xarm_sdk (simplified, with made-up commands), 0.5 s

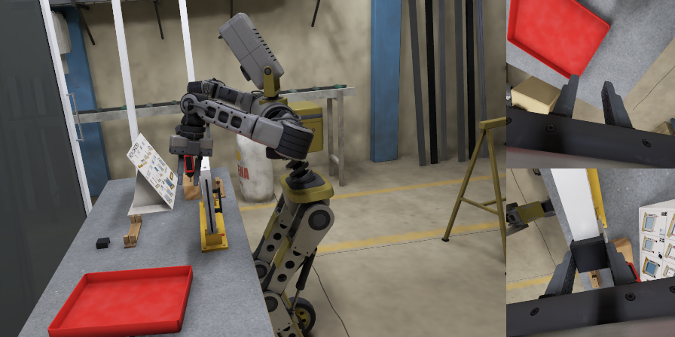R 312 -165 1035, 0 0 -100, 100 -1 0, 40. L 364 402 1063, 21 13 -97, -96 -16 -23, 32. Base. Camera 314 1518 1436, -11 -95 -31, -99 14 -8
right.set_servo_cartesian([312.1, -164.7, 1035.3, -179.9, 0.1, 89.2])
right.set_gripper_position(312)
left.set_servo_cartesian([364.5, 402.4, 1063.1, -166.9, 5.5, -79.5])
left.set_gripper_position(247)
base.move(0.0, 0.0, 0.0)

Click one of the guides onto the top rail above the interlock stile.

right.set_servo_cartesian([312.1, -164.7, 1034.3, -179.9, 0.1, 89.2])
right.set_gripper_position(458)
left.set_servo_cartesian([364.3, 402.3, 1062.8, -166.9, 5.5, -79.5])
